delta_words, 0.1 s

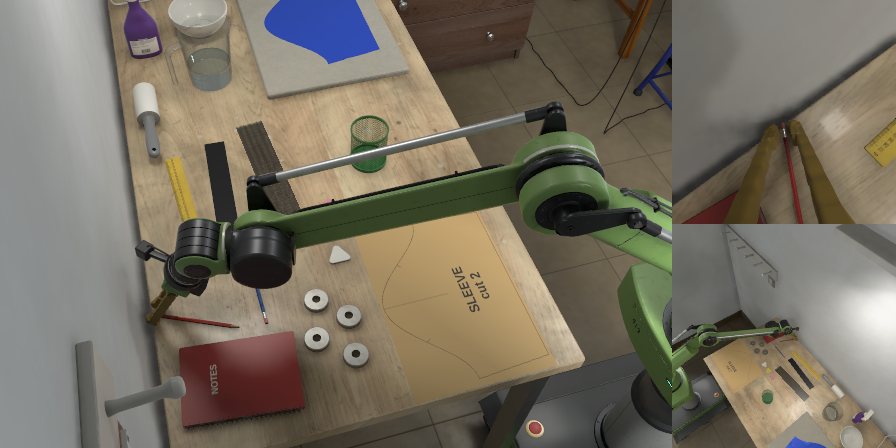R -335 1142 661, -46 89 7, 16 1 99, 16. Camera 1163, 0 80 60, 100 0 0

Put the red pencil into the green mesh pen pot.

R down 5 tipaway 0
